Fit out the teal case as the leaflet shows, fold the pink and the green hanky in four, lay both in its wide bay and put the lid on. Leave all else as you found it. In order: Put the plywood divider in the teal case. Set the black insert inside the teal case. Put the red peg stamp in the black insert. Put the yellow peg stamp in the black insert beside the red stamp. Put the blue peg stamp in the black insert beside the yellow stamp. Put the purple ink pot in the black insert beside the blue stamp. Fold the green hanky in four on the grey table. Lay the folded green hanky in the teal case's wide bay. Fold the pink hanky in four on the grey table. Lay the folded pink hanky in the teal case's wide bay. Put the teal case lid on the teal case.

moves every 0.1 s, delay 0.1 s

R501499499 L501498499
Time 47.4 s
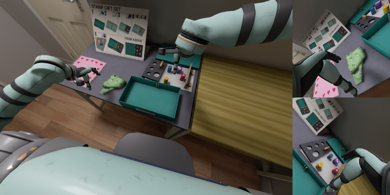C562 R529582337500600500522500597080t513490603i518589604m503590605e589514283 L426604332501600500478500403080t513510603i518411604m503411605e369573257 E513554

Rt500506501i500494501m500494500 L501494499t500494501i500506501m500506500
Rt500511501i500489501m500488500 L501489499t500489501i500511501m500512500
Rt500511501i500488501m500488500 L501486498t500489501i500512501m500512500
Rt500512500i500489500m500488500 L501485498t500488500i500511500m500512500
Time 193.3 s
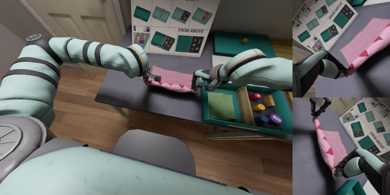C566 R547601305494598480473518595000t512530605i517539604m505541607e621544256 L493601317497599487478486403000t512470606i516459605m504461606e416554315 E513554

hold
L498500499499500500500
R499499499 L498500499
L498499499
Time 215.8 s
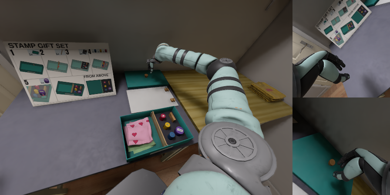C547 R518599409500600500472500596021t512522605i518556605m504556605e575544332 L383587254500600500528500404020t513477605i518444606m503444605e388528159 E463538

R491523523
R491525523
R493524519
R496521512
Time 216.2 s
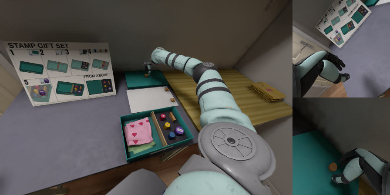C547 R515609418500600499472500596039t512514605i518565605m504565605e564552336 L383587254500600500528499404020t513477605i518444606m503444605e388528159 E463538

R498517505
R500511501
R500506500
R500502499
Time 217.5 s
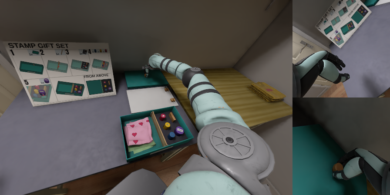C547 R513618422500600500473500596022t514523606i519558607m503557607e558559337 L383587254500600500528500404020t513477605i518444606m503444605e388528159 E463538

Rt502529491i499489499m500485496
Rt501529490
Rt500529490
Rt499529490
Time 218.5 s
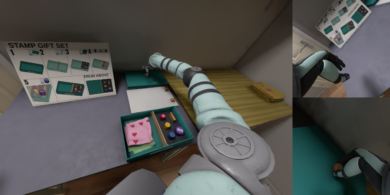C547 R513616421500600500473500596020t512525607i519558608m501558609e558558337 L383587254500600500528499404020t513477605i518444606m503444605e388528159 E463538

R507470485
R508469480
R510471477
R511475476
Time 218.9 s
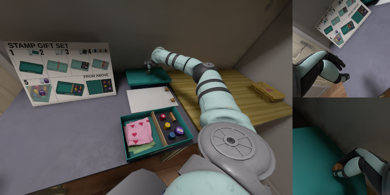C547 R516605416500600501473499596020t512525606i519558609m501558610e568550335 L383587254500600500528500404020t513477605i518444606m503444605e388528159 E463538

R508481481
R505488487e508489496
R502493493
R501496497
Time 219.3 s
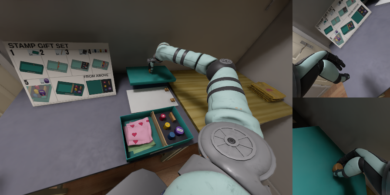C547 R519598408500600501473499596020t512525606i519558609m501558610e576544332 L383587254500600500528500404020t513477605i518444606m503444605e388528159 E463538

hold
hold
B499500500
B493500500
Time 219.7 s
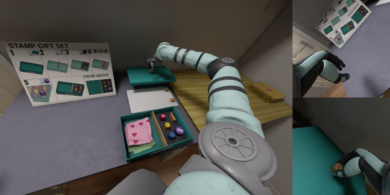C547 R519597408500600500473500596020t512525606i519558609m501558610e577543331 L383588254500600500528499404020t513477605i518444606m503444605e388528159 E463538

B480500500
B466500500
B455500500
B446500500
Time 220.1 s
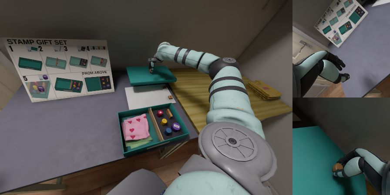C547 R520597407500600500473500596020t512525606i519558609m501558610e577542331 L384588253500600499528499404020t513477605i518444606m503444605e388527159 E463538

B441500500
B441500501
B444500501
B450500500
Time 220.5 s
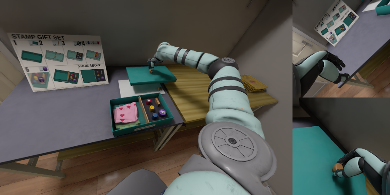C547 R519597408500600500473500596020t512525606i519558609m501558610e575543334 L382587255500600500528500404020t513477605i518444606m503444605e385528162 E463538

B459500500
B471500500
B485500500
hold
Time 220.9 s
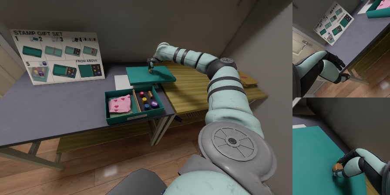C547 R518597409500600501472499596020t512525606i519558609m501558610e574544334 L382587255500600500528500404020t513477605i518444606m503444605e386528162 E463538

hold
hold
hold
hold
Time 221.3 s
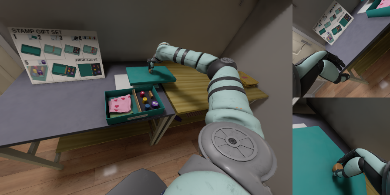C547 R519598408500600500473500596020t512525606i519558609m501558610e577543331 L383588254500600499528499404020t513477605i518444606m503444605e388528159 E463538

hold
hold
hold
hold
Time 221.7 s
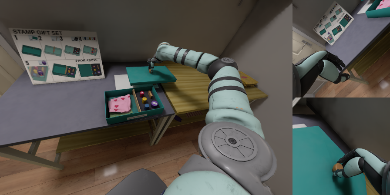C547 R519597408500600500473500596020t512525606i519558609m501558610e577543332 L382587255500600500528500404020t513477605i518444606m503444605e388528160 E463538

R500498497
R498497491
R495497483501500500500
R489497471
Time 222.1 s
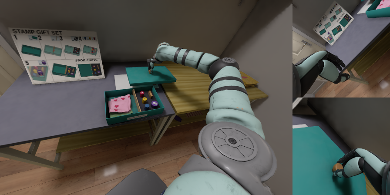C547 R518597406500600500472499596020t512525606i519558609m501558610e577543331 L383587254500600500528500404020t513477605i518444606m503444605e388528159 E463538

R484498460502499501500
R482498453
R481498450501499501500
R480497449502499501500
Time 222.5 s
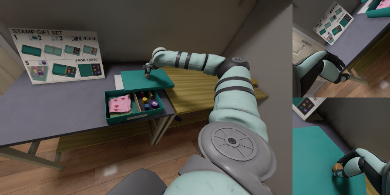C547 R511597388499600503472496596020t512526606i519558609m501558610e582540328 L383588254500600500528500404020t513477605i518444606m503444605e388528159 E463538

R480497449502499501500
R480498450501499501500
R480498450501499501500
R480498450501499501500
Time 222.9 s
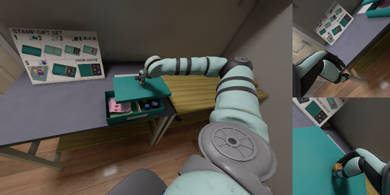C547 R502597367497600507470493595020t512526606i519558609m501558610e583539328 L383588255500600500528500404020t513477605i518444606m503444605e388528160 E463538

R481498453501499501500e483502509
R485498462501499500500e482502509
R490498473501500500500e485501507
R495498485e490501504
